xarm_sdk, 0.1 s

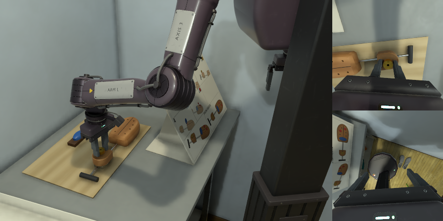R 273 -154 220, 0 0 -100, -17 -99 1, 110. L 175 514 69, 0 0 -100, -75 66 0, 31. Camera -671 420 734, 84 -12 -52, -13 -99 2
right.set_servo_cartesian([273.5, -153.5, 219.6, 179.7, 0.2, -9.8])
right.set_gripper_position(850)
left.set_servo_cartesian([175.4, 514.0, 68.6, -179.8, 0.0, -131.4])
left.set_gripper_position(240)

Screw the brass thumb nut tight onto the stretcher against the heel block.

right.set_servo_cartesian([273.4, -153.2, 219.6, 179.7, 0.2, -9.8])
left.set_servo_cartesian([175.3, 514.1, 68.8, -179.8, 0.0, -128.7])
left.set_gripper_position(91)
